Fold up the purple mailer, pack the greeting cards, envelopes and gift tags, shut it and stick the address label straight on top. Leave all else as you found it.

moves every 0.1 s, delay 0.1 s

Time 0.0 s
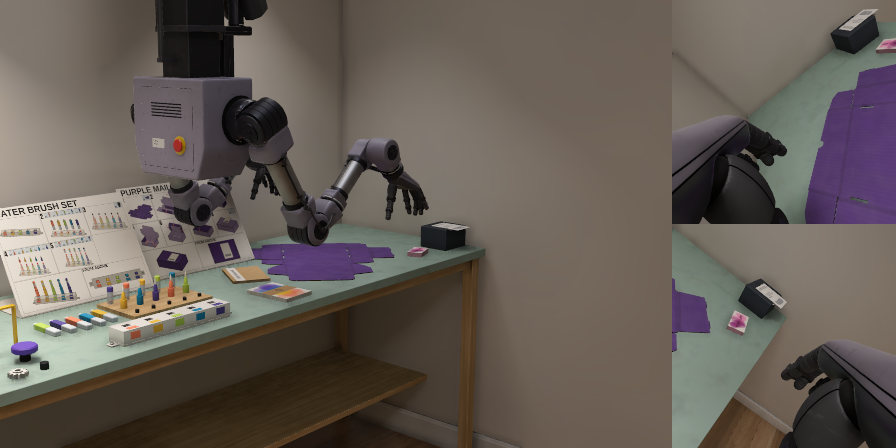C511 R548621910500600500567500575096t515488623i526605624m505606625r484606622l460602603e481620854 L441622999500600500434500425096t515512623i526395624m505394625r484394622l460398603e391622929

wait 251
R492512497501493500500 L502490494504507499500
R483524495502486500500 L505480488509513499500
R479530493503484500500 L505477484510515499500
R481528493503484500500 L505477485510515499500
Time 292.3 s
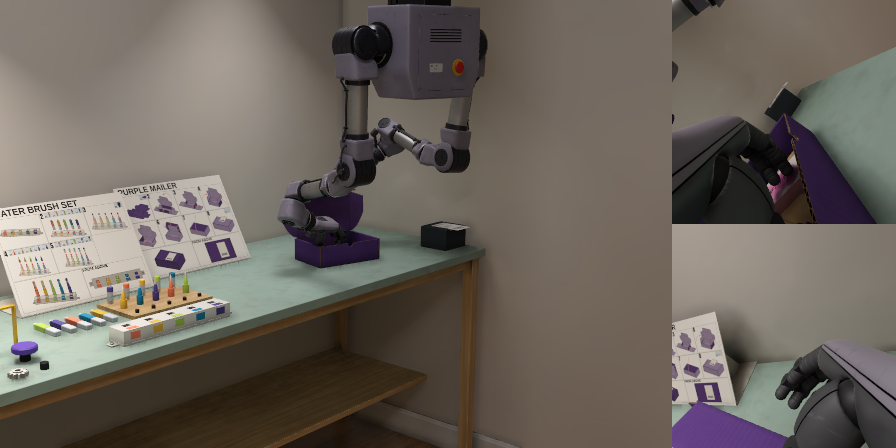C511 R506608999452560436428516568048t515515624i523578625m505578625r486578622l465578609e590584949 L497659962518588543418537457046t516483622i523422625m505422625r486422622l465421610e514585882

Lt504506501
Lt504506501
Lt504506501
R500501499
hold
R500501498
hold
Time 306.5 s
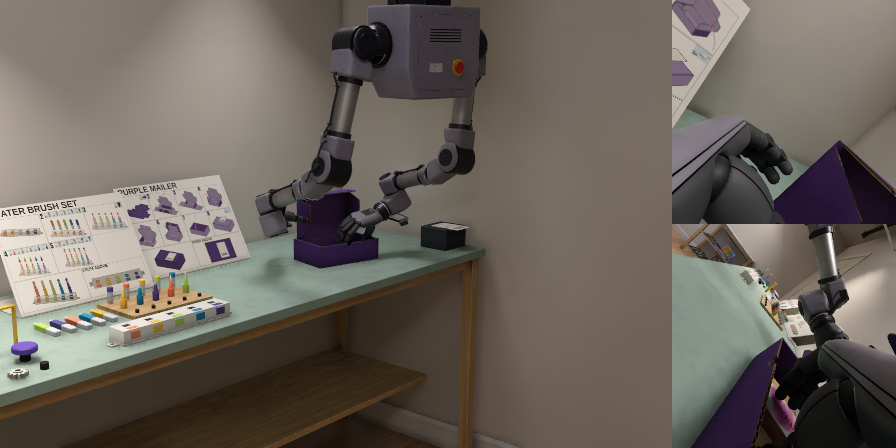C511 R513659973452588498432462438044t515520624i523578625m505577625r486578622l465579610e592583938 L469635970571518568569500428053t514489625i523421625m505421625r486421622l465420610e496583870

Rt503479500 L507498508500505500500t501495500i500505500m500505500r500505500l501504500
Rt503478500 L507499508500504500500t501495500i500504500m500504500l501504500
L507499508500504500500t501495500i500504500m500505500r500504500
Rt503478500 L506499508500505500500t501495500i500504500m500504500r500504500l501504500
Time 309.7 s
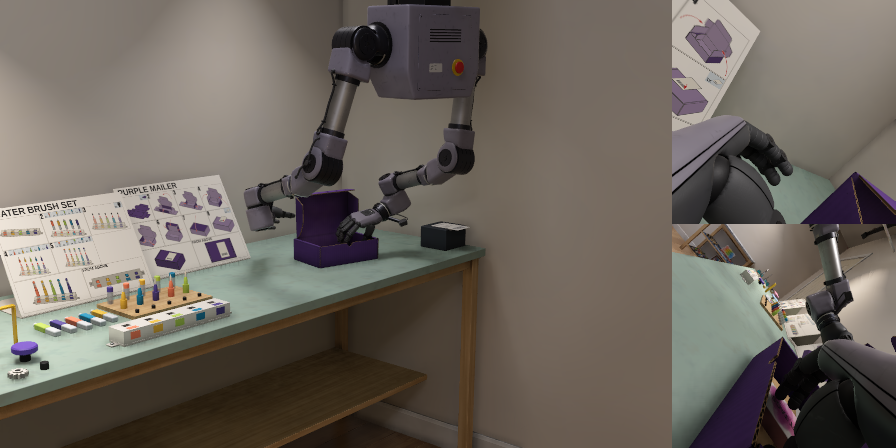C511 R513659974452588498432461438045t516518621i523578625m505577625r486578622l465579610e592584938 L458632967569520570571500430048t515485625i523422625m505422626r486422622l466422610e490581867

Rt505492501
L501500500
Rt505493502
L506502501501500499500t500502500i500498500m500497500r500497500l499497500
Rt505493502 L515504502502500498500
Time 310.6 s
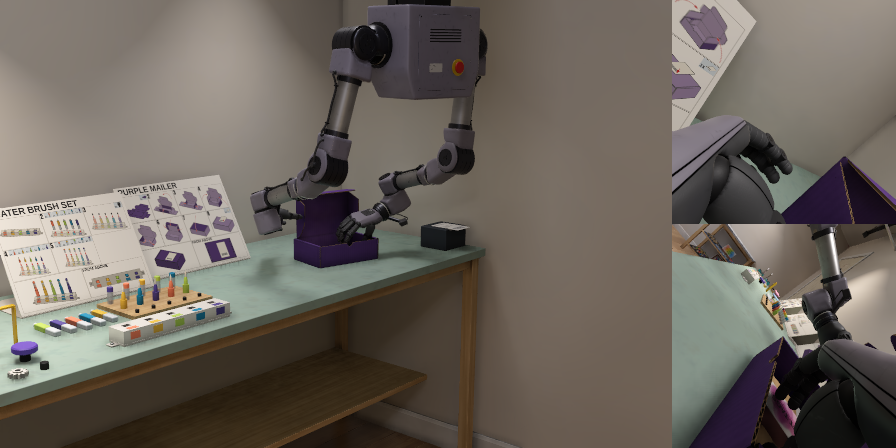C511 R513659974453588498432462438043t516520622i523578625m505577625r486578622l465579610e592583938 L465634968569517570571500430051t515486624i523420625m505419626r486420622l465419610e494582868

L509499507500502500500t500499500m500501500r500503500l500501500
Rt504490502 L508499507500506500500t500492499i500504500m500502499l501502500
Rt504489502 L508499507500507500500t501485498i499507499m500504499r500505500l501505500
L508499507500506500500t502477496i499512499m500507499
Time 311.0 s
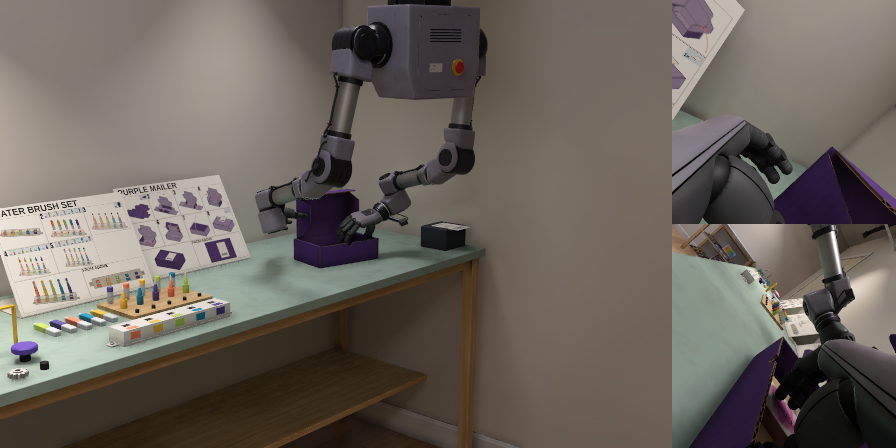C511 R513659974453588498432462438043t516520623i523578625m505577625r486578622l465579610e592583938 L469633971572517567568500427049t515484624i523421625m505420625r486422622l465420610e496583870

Rt504488502 L507499507500505500500i499510498m500507499r500505500l501505500
Rt504487502 L506499508500505500500t501483495i499510498m500507499r501506500l501506500
L506500507500505500500t500492498
Rt503486501 L505500507500505500500t501492498i499509499m500506500r500504500
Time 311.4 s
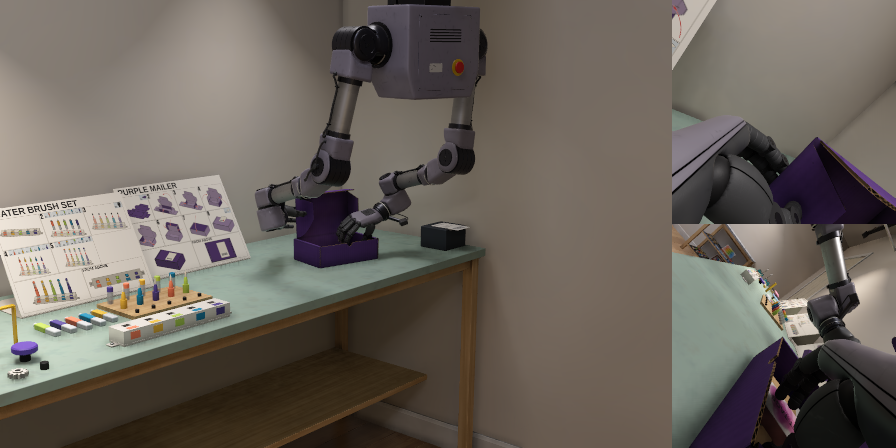C511 R513659974452588498432462438043t516520624i523578625m505577625r486578622l465579610e592583938 L472633974577517561562500421019t516464621i522432624m505428624r487428622l467427610e496583875

Rt503485501 L504500507t501492498i499509498m500506499r500505500l501505500
L503500507500501500500t501491497i499509498m500506499r500506500l501506500
Rt503484501 L504500506t501490497i499509498m500505499r501506500l501506499
L504500505
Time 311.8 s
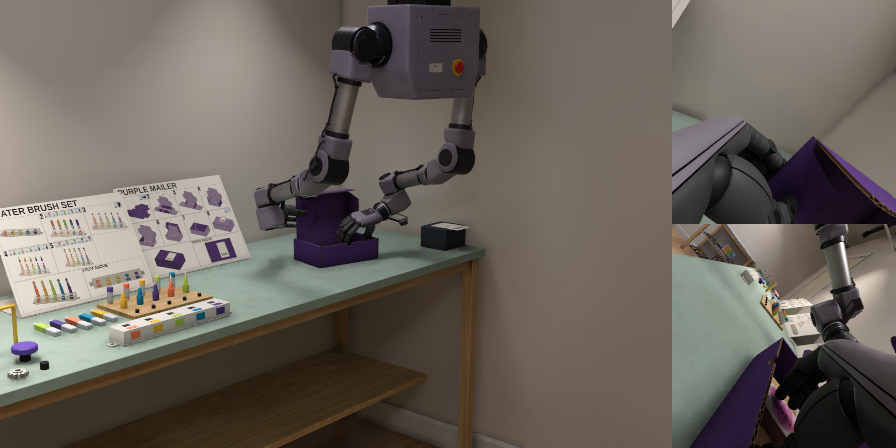C511 R513659974453588498432462438043t515520624i523578625m505577625r486578622l465579610e592583938 L473633977580517557558500419006t516458620i522439623m505436623r488434622l468433610e495583879

Rt503484501 L504501505i499507498m500503500r500503500l501503500
Rt504484501 L503501504t502492497i499509498m500503500r500503500l501503500
Rt504484501 L503501504t502491497m500504500
L504501503t502490497i499510498r500503500
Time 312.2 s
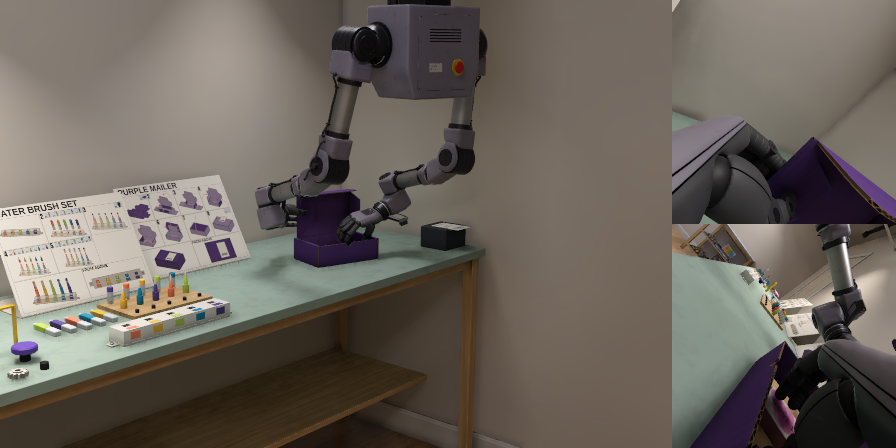C511 R513659974453588498432462438045t515518624i523578625m505577625r486578622l465579610e592583938 L474633979580517557558500419002t515456620i522440623m505439623r488438622l469438609e495583881

L504501503t502489496i499510497m500504499r500504498l500502500
Lt502488496m500505499r500505498l500501500
Rt505485500 Li499511496m500505498
Lm500505498r500503499l500502500
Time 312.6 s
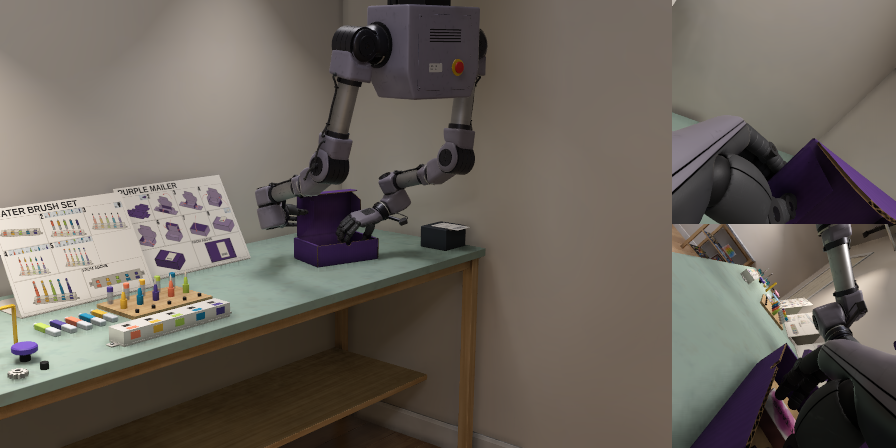C511 R513659974453588498432462438046t514517624i523578625m505577625r486578622l465579610e592583938 L474633980580517557558500419002t515457621i522441624m505440624r488440622l469439609e495583882

Lt503487495l500502500
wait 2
L503501499t501493498i500505499m500503499r500502499
Rt506486501 L502501498t499500500i500501500m500501500r500501500l500500499
L501501497t500501500i500499500m500499500r500499500l500499500
L501501495
L500501493t500500499i500499500m500499500r500499500l500499500
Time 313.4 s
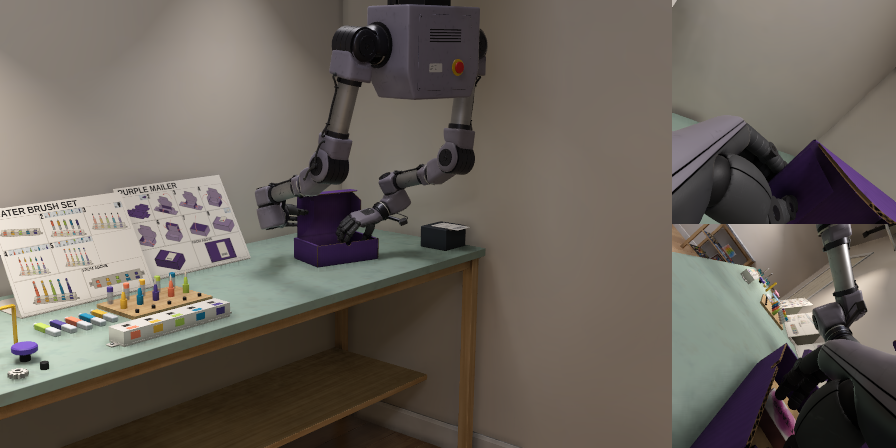C511 R513659974453588498432462438046t515517624i523578625m505577625r486578622l465579610e592583938 L474633980580517557558500419004t515459622i522440625m505439624r488439622l469439609e495583881

L498500493t500500499i500499500m500499500r500499500l500499500
L497500492t500504500i500495500m500495500r500495499l499496500
L496500491t501513502i501490500m500490500r499490499l498489499
L495500490499498500500t501521502i501485500m500486500r499488499l498488499
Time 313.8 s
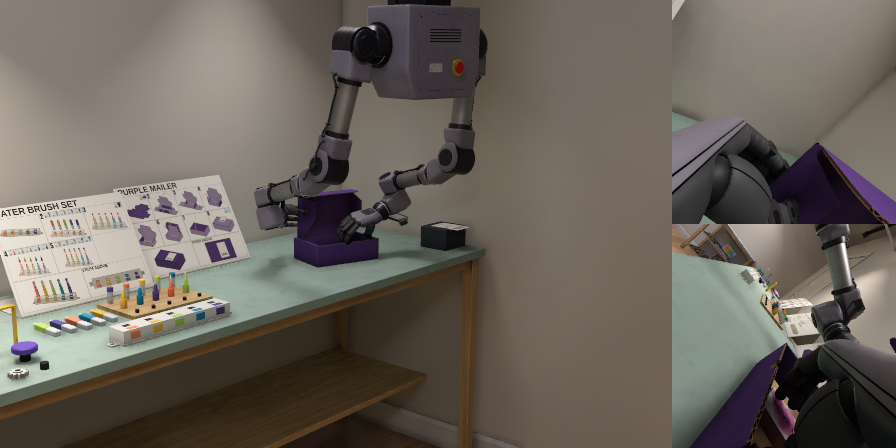C511 R513659974452588498432462438046t515517624i523578625m505577625r486578622l465579610e592583938 L473633978580517557558501419012t514463622i522436625m505436625r488435622l468435610e494583879

L494500490499496500500t501525501i501486500m500487500r499487499l498489500
Rt506485501 L493500490500495500500i501493500m500494500r499494500
Rt507485501 L490500490500494500500t500504500i500499500m500499500l500498500
L486501490500493500500t499497500
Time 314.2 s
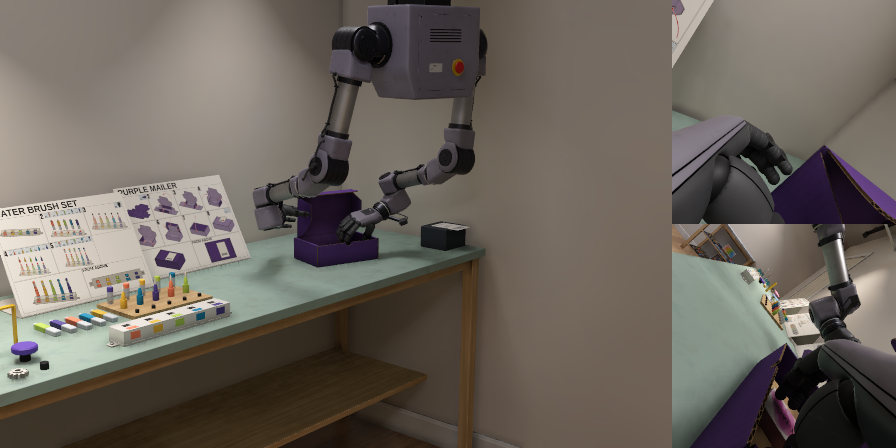C511 R513659974452588498432462437046t515517624i523578625m505577625r486578622l465579610e592583938 L470632974577518561562500421052t516488624i523421625m505421625r486421621l465421609e494583874

L483500489500493500500t499495501
Rt507484500 L479500486499494501500
L478500485498495502500
L485500490
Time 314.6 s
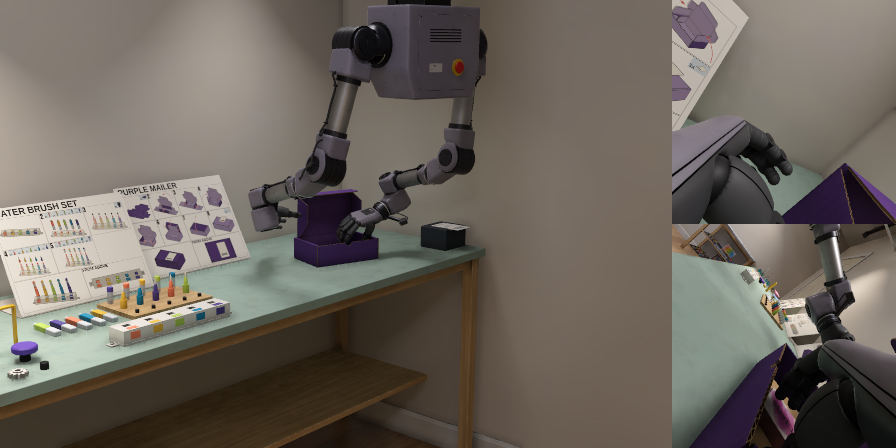C511 R513659974452588498432462437046t515517624i523578625m505577625r486578622l465579610e592583938 L462632969571519568569500428048t515485624i523422625m505422625r486421621l465422609e492581869

hold
hold
hold
hold
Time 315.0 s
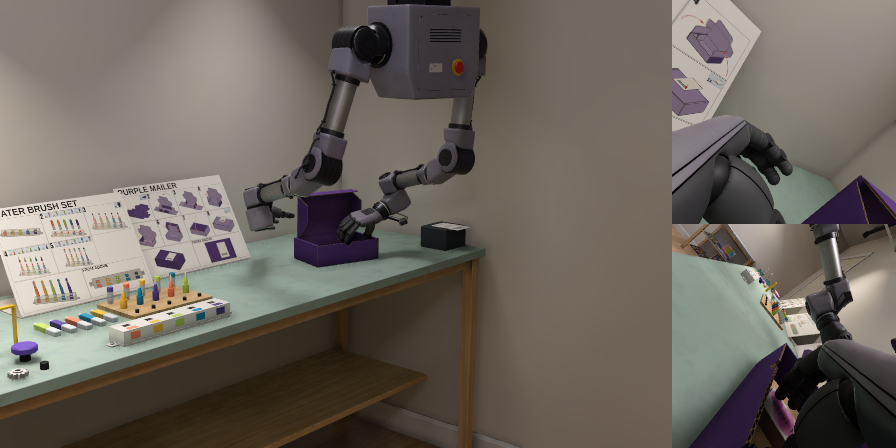C511 R513659974452588498432462437046t515517624i523578625m505577625r486578622l465579610e592583938 L458632967569520570571500430047t515484625i523422625m505422625r486421621l465422609e490581867

hold
L501501498
hold
L501501498
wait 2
R506490497 L503496506501504506500t500504500i500497501m500496501r500496500l499496500
R510472497 L505491513502509513500t500505500i500495501r500495500
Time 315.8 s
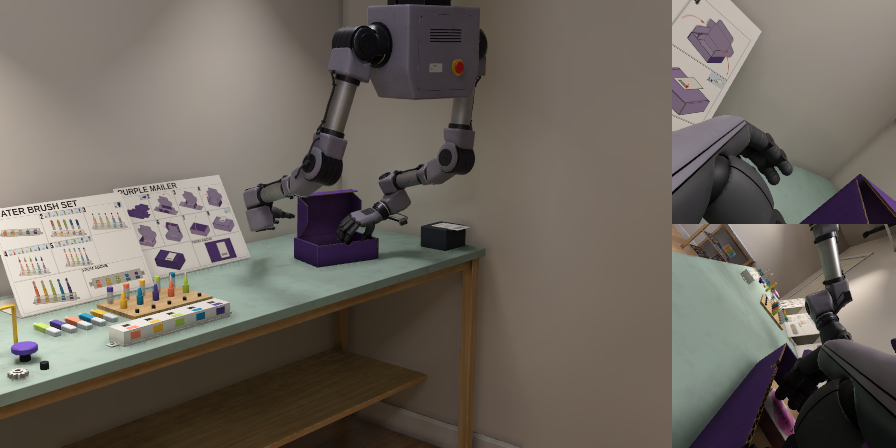C511 R513659974452588498432462437046t515517624i523578625m505577625r486578622l465579610e592583938 L458632967569520570571500430047t515484625i523422625m505422625r486421621l465422609e490581867

R515464495t500499500 L504489516503510514500i500496500m500496500l499496500
R521467493t495510500 L501489515503510514500
R527482501495500501500t494512500 L501490512503511515500
R530496515490501501500t496509500 L501489512503511515500
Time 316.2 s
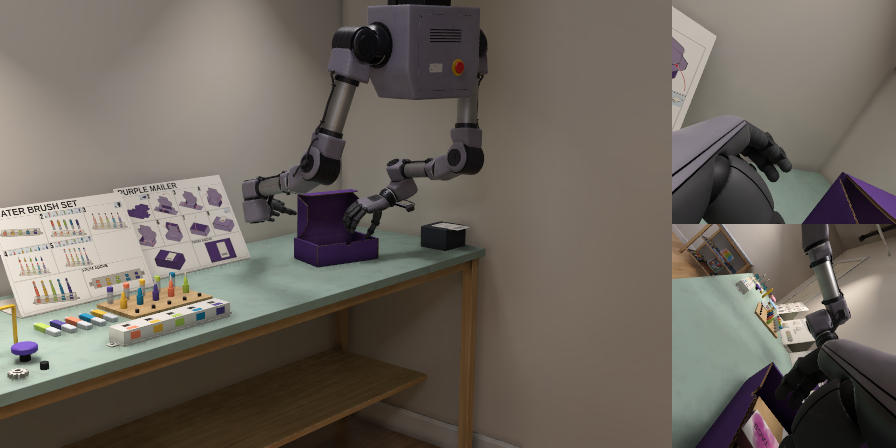C511 R519646971453588497432461438056t519507625i523578625m505577625r486578622l465579610e599582929 L460629972573532561559516421056t515489625i524417625m505417625r486417621l464417609e488581872

R531502523488501501500 L500489513503510514500
R530504522488501501500 L499489512503510514500
R529505522488501501500 L500489512503511514500
R524507525489501501500 L501489514503511514500
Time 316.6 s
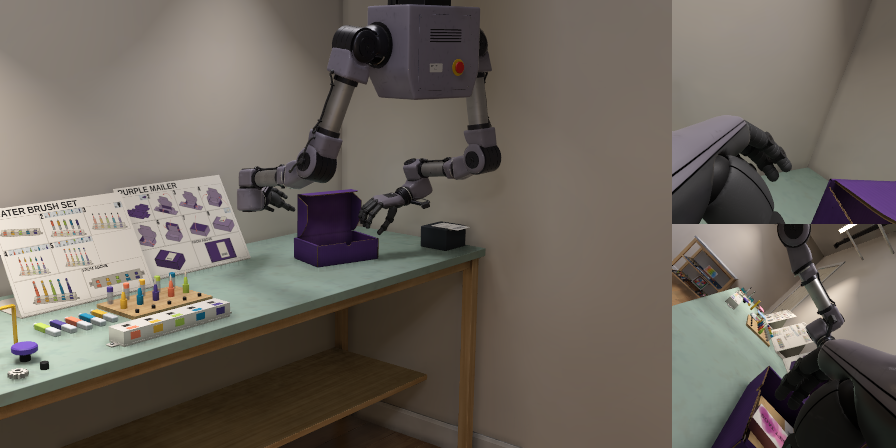C511 R533645978451586484432451446048t515515625i523578625m505577625r486578622l465579610e614583943 L460624977573546551540531414057t515489625i524417625m505417625r486417621l464417609e485580878

R510513527489501500500 L504489515503511514500
R494518527489501500500 L506489516503510514500
R485517522 L510489521503510515500
R484514515498500500500 L515490525503511514500
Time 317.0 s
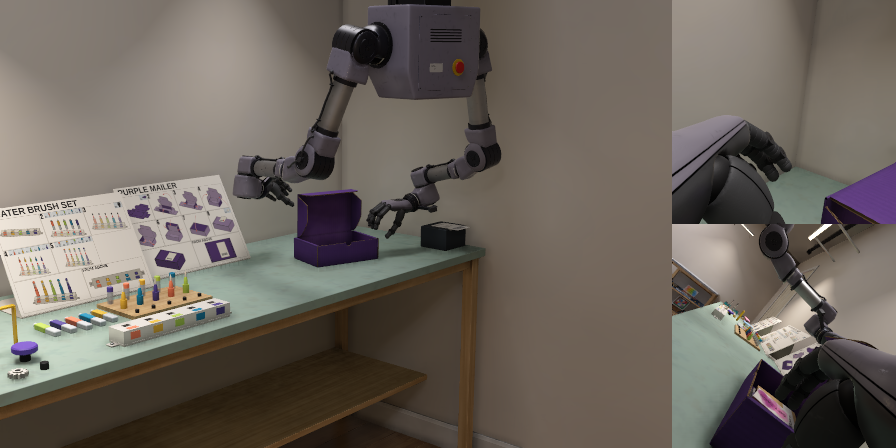C511 R537650989450581470431442456048t515515625i523578625m505577625r486578622l465579610e613583960 L462620983569559542518542411057t515489625i524417625m505417625r486417621l464417609e484580886

R490513506 L520490527503511514500
R496510501 L522490525503510513500
R500509499 L526494505502506508500
R500510499 L528500483
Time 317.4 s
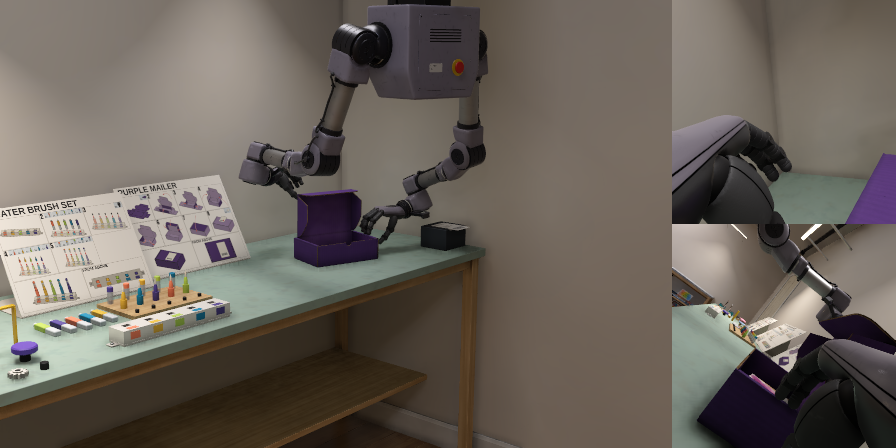C511 R533655993450580469432441457049t515515625i523578625m505579625r486578622l465579610e605583967 L469616994561571534494548412057t515489625i524417625m505417625r486417621l464417609e489579898

R500509497 L527504474
Ri500497500m500494501 L525505477
R499508497m500492501 L525508480t501501500
Ri500495500 L526511480
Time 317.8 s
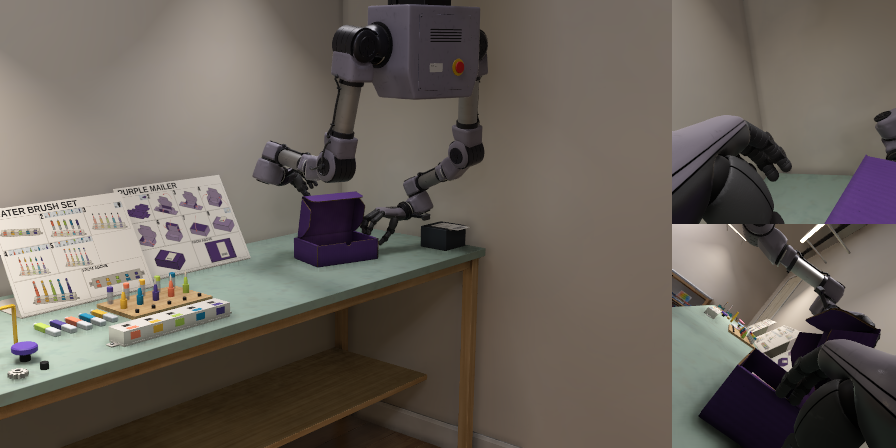C511 R533656994448579468433439458052t515515625i524581625m505583625r486578622l465579610e604582969 L481617986560573534491548413057t514488625i524417625m505417625r486417621l464417609e501583889

Rm500490500 L524513481t502502500
Ri499494500m500489500 L522514482
Rm500489500 L521515484
Ri499493500m500488500 L518516485t502503500
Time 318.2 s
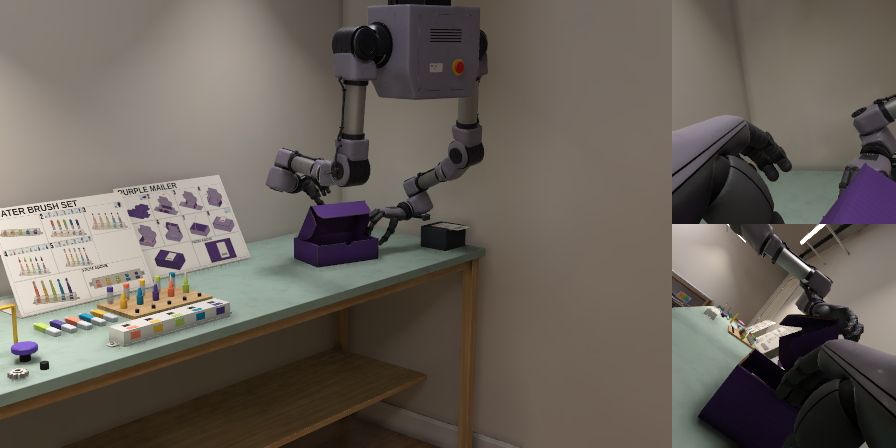C511 R533656994448579468433439458051t515515625i523580626m505582625r486578622l465579610e604582969 L492622978560573534492548413056t514488624i524417625m505417625r486417621l464417609e511584882

Rm500487500 L516514485
Ri499493499m500486500 L515511486
Rm500486499 L513505487t501504500
Ri499493499m500486499 L513501487
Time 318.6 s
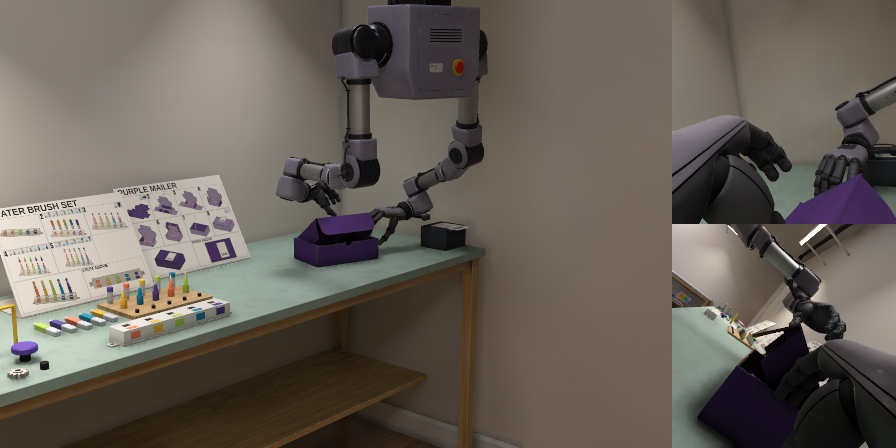C511 R533656994448579468433439458050t515515625i523579626m505581626r486578622l465579610e604582969 L499628972560572534492548413056t516488624i524417625m505417625r486417621l464417609e517584877

Rm500485499 L512504487
L511511487t500504500
Rm500485498 L508515489
Rm500484498 L506516490t498500500
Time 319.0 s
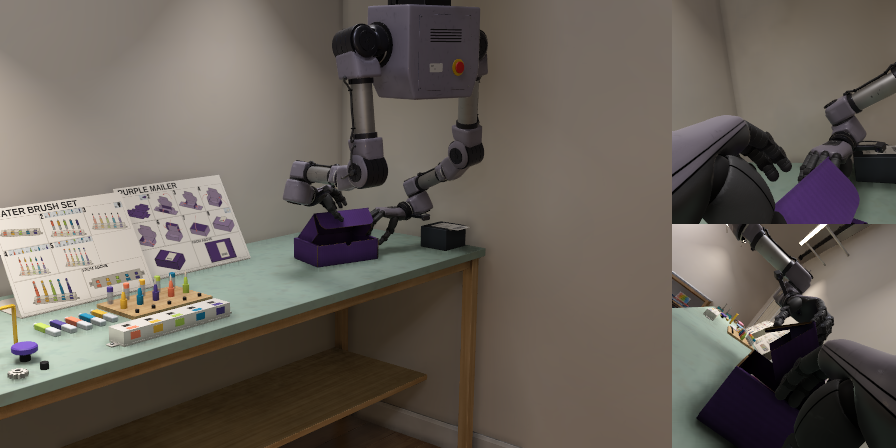C511 R533656994448579468434438458049t515515625i523578625m505581626r486578622l465579610e604582969 L504630967560572534492548413059t517491624i524417625m505417625r486417621l464417609e522584872

L503510494t499498500i500501500r500501500l500501500
Rm500484498 Lt499491500i500505500m500502500r500505500l501504500
Rm500483498 Lr501506500l501505500
Lt500493500i500505500m500503500l501505500
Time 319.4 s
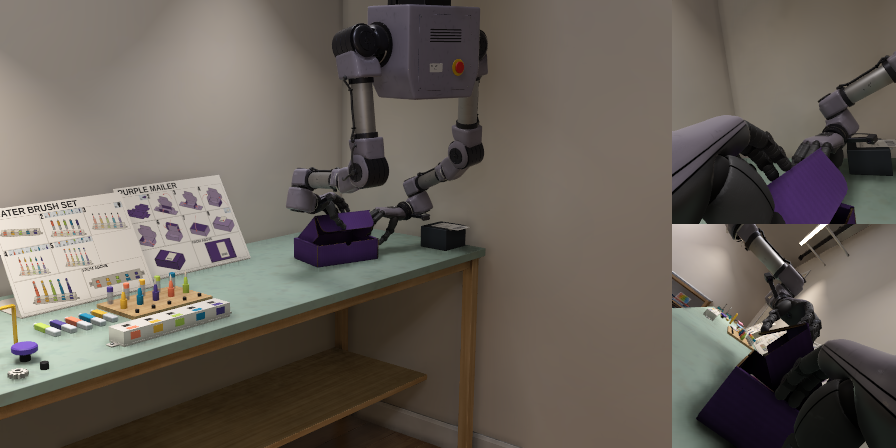C511 R532656994448579468434438458049t515516625i523578625m505580625r486578622l465579610e604582969 L506635964560572534492548413058t516489624i524417625m505417625r486418621l465418609e522584871

Rm500482498 Lt500495500i500506500m500504500r500504500l501504500
Rm500482497 Lt500495500r500504500l501504500
L498505500i500506500m500504500r500504500l501504500
Rm500481497 L497510502m500504500r500504500l501504500
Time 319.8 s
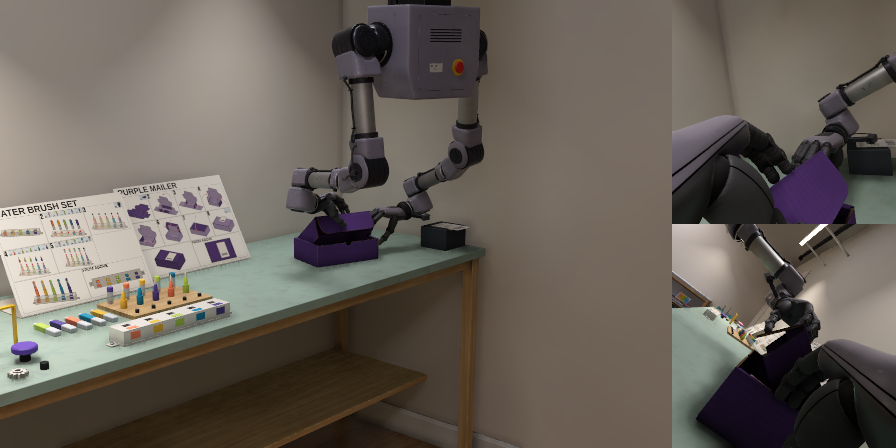C511 R532656994447579468434438458049t515516625i523577625m505580626r486578622l465579610e604582969 L506635964560572534492548413046t516482625i523421625m505421625r487424621l466424609e522584871

L497511504i500504500r500504500l501503500
L497509505m500503500r500500501l501503500
L497507504t499499500
Rm500481497 L497506504r500501500l500502500
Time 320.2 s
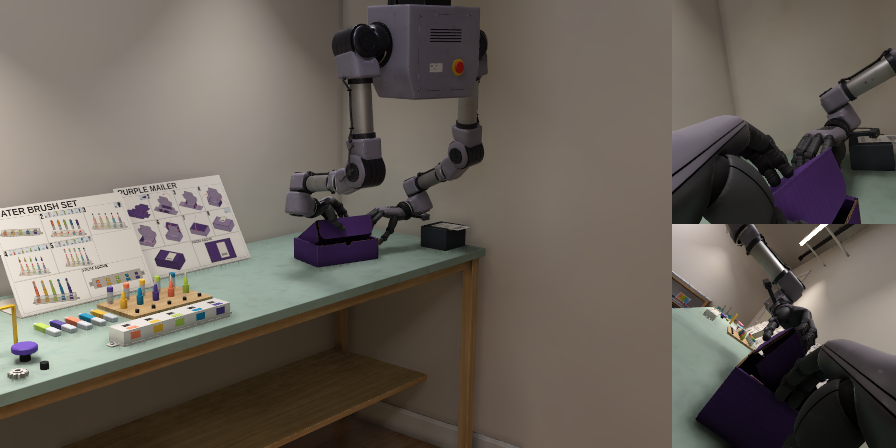C511 R532656994447579468434438458048t515516625i523577625m505579626r486578622l465579610e604582969 L505638966560572534492548413042t516482625i523425625m505424625r487427622l467429609e520584873

L498507502
Rm500480496 L499508501
L500508499
L501509498t498499499
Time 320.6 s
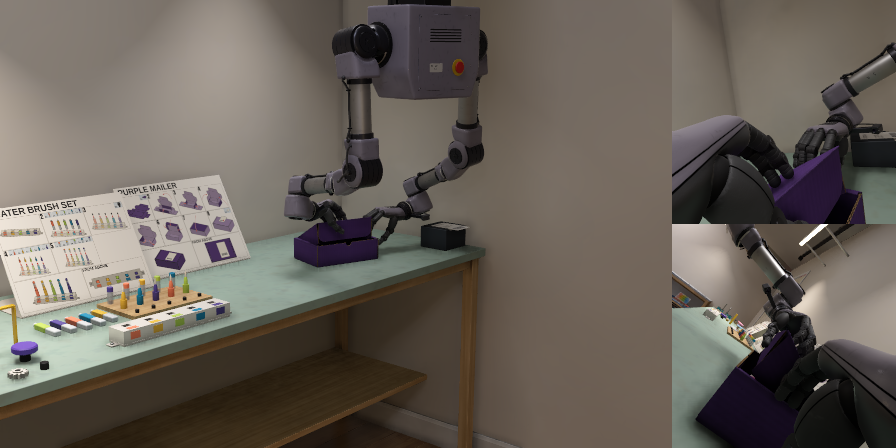C511 R532656994447579468434438458048t515516625i523577625m505579626r486578622l465579610e604582969 L504641967560572534492548413042t517482625i523426625m505425625r487426622l467430609e518584875

Rm500480496 L501511497r500501500
Ri500496500 L502511497r500501500
R501504498m500480496 L502508495t499500500i500498500m500498500r500499500l499497501
R501495498i500497500 L503505492t499507500i501490500m500490500r499491500l497488501
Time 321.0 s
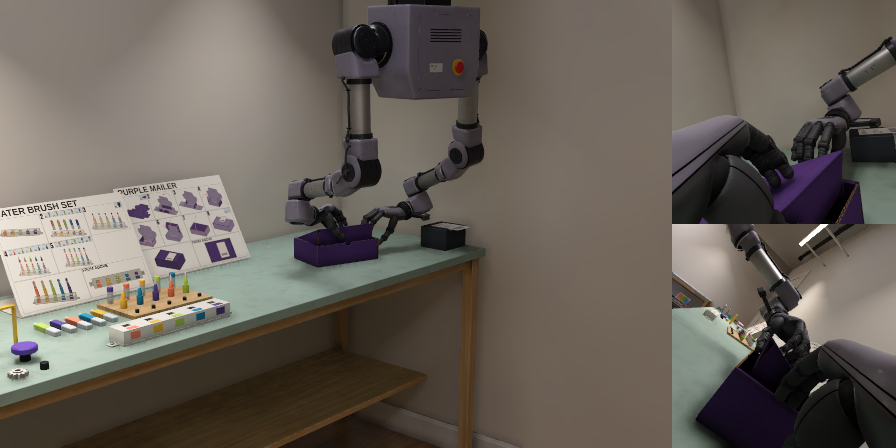C511 R532655994447579468434438458048t515516625i523576625m505579625r486578622l465579610e604582969 L505645966560572535492549413044t516484624i523426625m505425625r487424622l467430609e517584875

R505488500 L504503491t499514500i502483500m500485500r499486500l496481499
R510483503i500503500m500499499 L505502491t500514500i501484500m500485500r499487499l496482497
R518477507i500504500m500514503 L504503492r499490499
R527474510m500516503 L503505493t500504500r499494499l499496499
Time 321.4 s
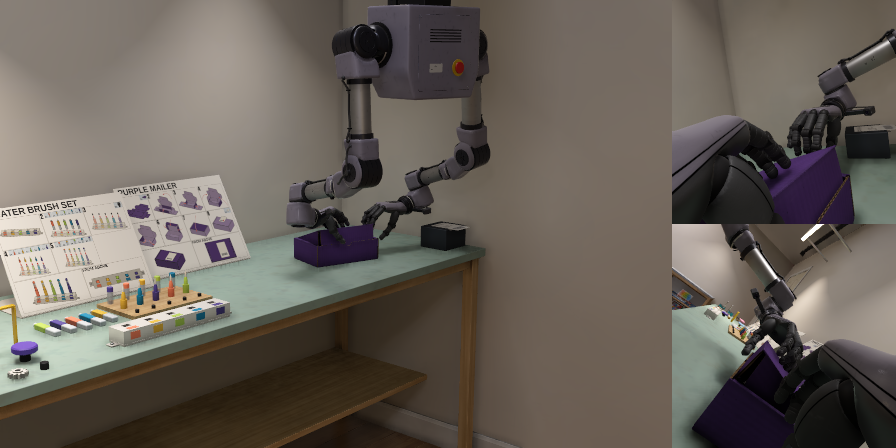C511 R534650994450581469431441457037t515516625i523574625m505561622r486578622l465579610e609583965 L506646963560572534492548413071t515496625i524410626m505410626r485409622l463412609e518584873

R523481508m500511502 L503508494
R510492503 L503512494
L502514495m500502500r500502501
L501514496r500503501
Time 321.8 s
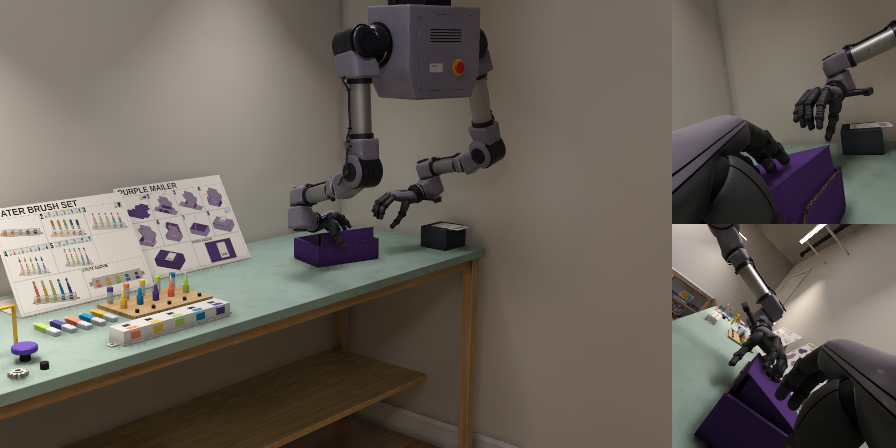C511 R543643997450581469431442457047t515516625i523577625m505577625r486578622l465579610e620580966 L507649960560572534492548413079t515500625i525407626m505405625r485402621l462407607e518584872

L501513498r500504501
L501513498r500504501
L501510498r500504501l501503501
Lr500504501
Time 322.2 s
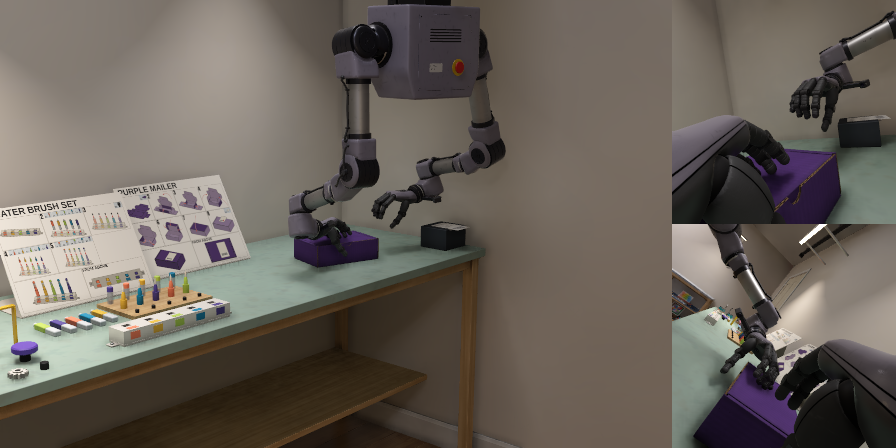C511 R543643997450581469431441457047t515516625i523577625m505577625r486578622l465579610e620580966 L508655959560572534491549413078t515500625i525407626m505407625r485404622l462405607e515584873

L500504499498500500500r501506501
Ll501504502
Lr501507500l501505502
hold
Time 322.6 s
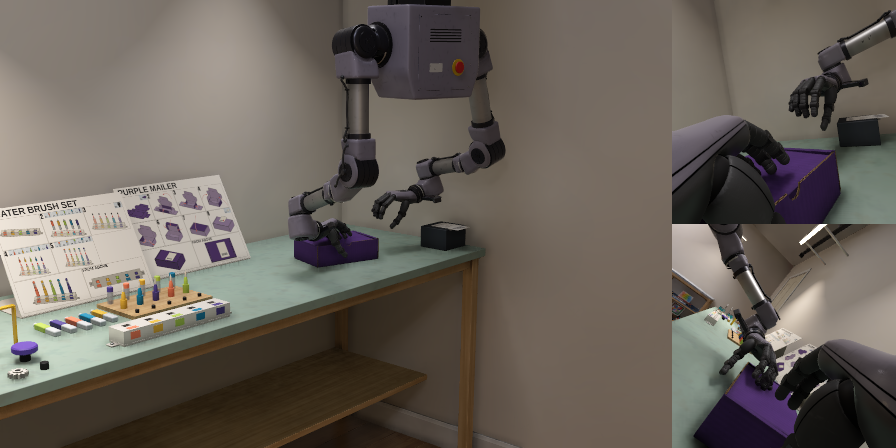C511 R543643997450581469431441457047t515516625i523577625m505577625r486578622l465579610e620580966 L508655959560572535491550414078t515500625i525407626m505407625r485403622l462405607e515584873

R500500500t500502500i500499500m500499500r500499500l500502500 Lr501508500
R492491506500502500500t500505500i500496500m500496500r500496500l500498500 L500495499l501505502
R480478514500505500500t500506500i500495500m500495500r500495500l501494500 L500483499r501508501
R473470519500506499500t500505500i500495500m500495500r500495500l502491499 L501467500r500503501
R471468520500506499500t500505500i500495500m500495500r500495500l500498500 L500455501r500497500l500498499
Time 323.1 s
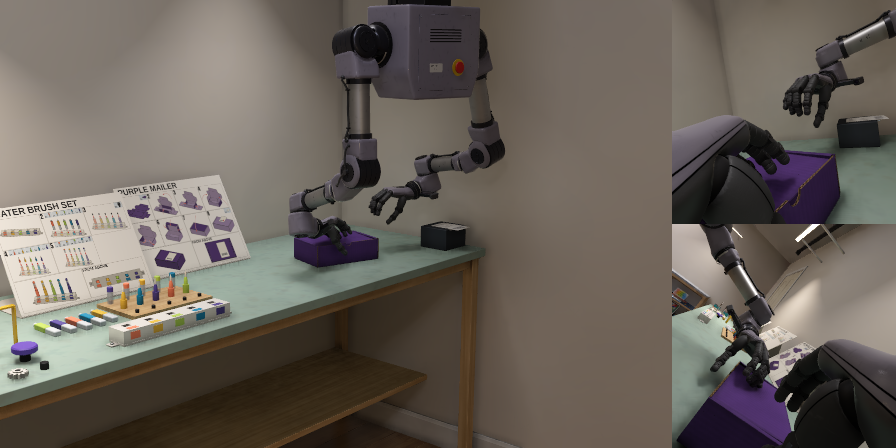C511 R539638999449581471430441460040t515520625i523574625m505574625r487575622l466577610e619581966 L508652959560573534491548413078t515500625i525407626m505407625r485411622l463410609e517584872

R472469519501506500500t500504499i500498500m500499500r500496500l500498500 L491454502499498503500r500495500l499497499
R471468520501507500500t500500499m500499500r500499500 L479457504498496507500
R472469519500507500500t500501500i500499500r500499500l501497500 L473462505498495509500
R471468520500507500500t500508498i500495499m500497499 L471462505498495510500
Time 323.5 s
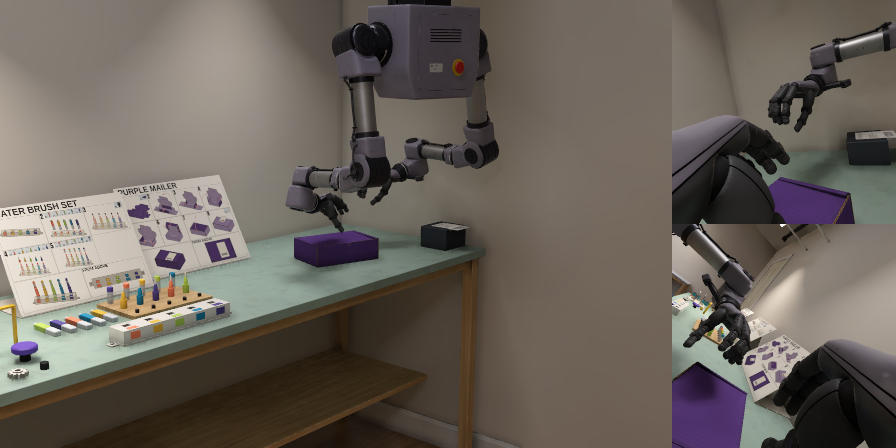C511 R526624999448582476425443466031t515525624i523570625m505570625r487570622l467572610e614581969 L503633959555576534491546412078t515500625i525407626m505407625r485407622l463409608e523583865

R471468520501507499500t501516496i499491498m500495498 L471461505497495510500
R472469520501506499500t500499500i500501500m500499500 L471462505497494510500
R472470519500506500500i500504501 L471463505498494510500
R472469519500507500500m500502501 L472463506498495510500
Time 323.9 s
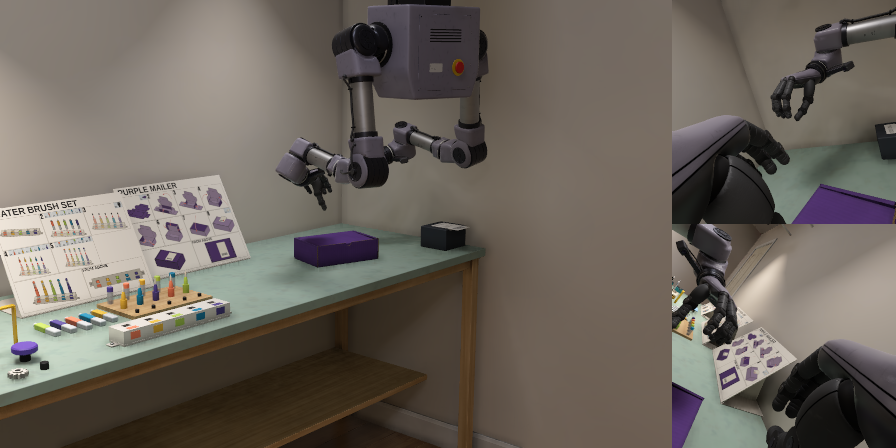C511 R513610999447583482422444473017t516534622i522564624m505567624r487570622l467570610e605581972 L490616962539585535492541409078t515500625i525407626m505407625r485407622l462408608e521583864

R471468520501507500500t500496501 L471462506498495510500
R471468520501507500500 L471462506498495511500
R480478513 L471463505497495511500
R493492505500502500500 L471463505497495510500
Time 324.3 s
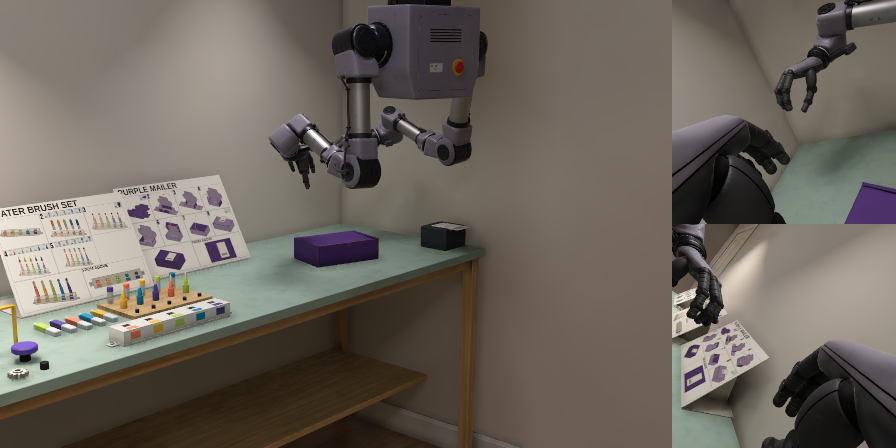C511 R501596999445583487419444481029t515525624i522569625m505569625r487570622l467570610e593580976 L476599964522591535493537407078t515500625i525407626m505407625r485407622l462408608e516584869

L472463505497495510500
R500501499 L472463505497494510500
L472464506498494510500
R500500500 L472464505498495510500
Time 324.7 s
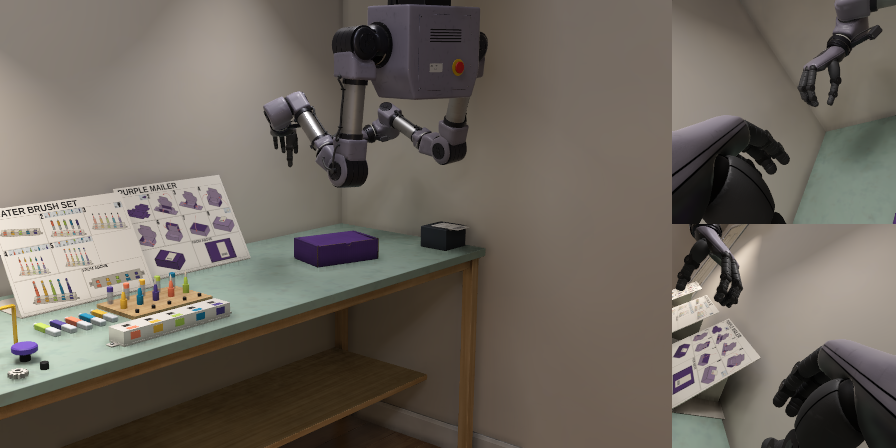C511 R499594999445583488419444483030t515525624i522569625m505569625r487570622l467570610e591580976 L463583966505595532496532405078t515500625i525407626m505407625r485407622l462408608e507584879

L471463505497495511500
L471463506497495511500
L472464506497495510500
L472464505497494510500
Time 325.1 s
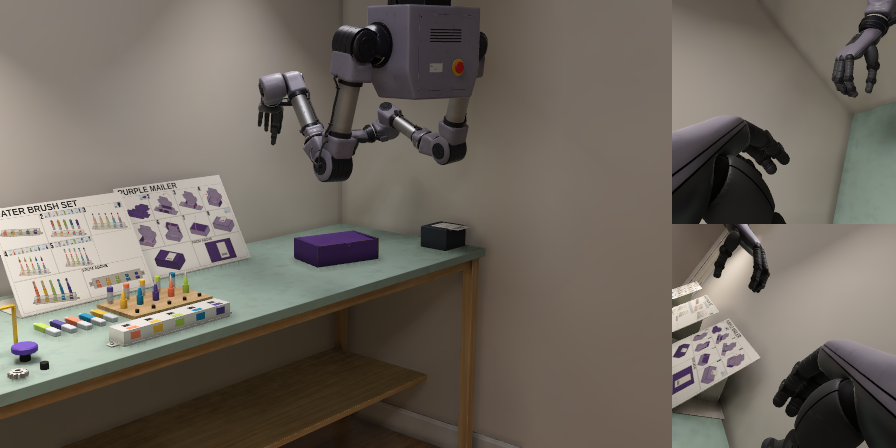C511 R499594999445583488419444483030t515525624i522569625m505569625r487570622l467570610e591580976 L449567969488595528499528404078t515500625i525407626m505407625r485407622l462408608e496582893

L472463505497494511500
L472463506497495511500
L480475504498497507500
hold
